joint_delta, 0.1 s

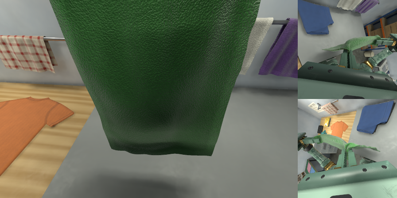R joints 159 44 -82 104 -71 88 29, 376 -73 1309, 33 65 -69, 47 -75 -47, 8. L joints 150 51 -69 104 163 -102 85, 377 133 1307, 33 -64 -69, -47 -75 47, 3. Torso joints 211. Base. Head 5 38. Camera 210 8 1256, 79 7 -62, 9 -100 0

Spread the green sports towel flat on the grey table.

R500500500500500500500498 L500500500500500500501497 B500500500 E500500
